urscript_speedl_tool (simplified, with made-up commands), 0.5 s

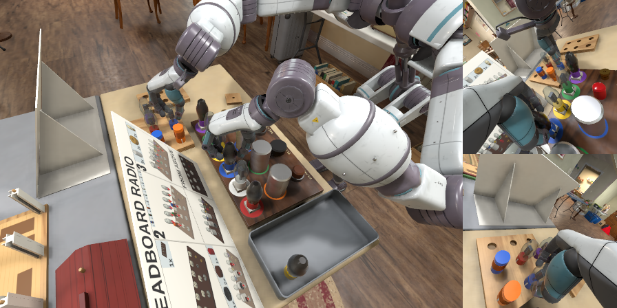R -192 476 555, 0 100 0, -92 0 39, 31, tips 21 31 153, 30 84 154, 6 83 154. L -1 458 380, 0 100 -1, 99 0 -15, 35, tips 22 -28 153, 30 -85 154, 6 -82 155. Camera 562, 1 78 63, 100 -1 0

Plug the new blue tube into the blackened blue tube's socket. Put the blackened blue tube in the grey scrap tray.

right: speedl(in_tool([0.007, -0.015, -0.141, 0.00, -0.02, -0.09]), a=5)
right: rq_move(224)
right: set_thumb([0.002, 0.017, -0.005])
right: set_index([-0.001, -0.012, -0.005])
right: set_middle([0.000, -0.005, -0.002])
left: speedl(in_tool([-0.011, 0.006, -0.155, 0.00, 0.00, 0.00]), a=5)
left: rq_move(222)
left: set_thumb([0.002, -0.036, -0.008])
left: set_index([-0.001, 0.023, -0.006])
left: set_middle([0.000, 0.014, -0.003])
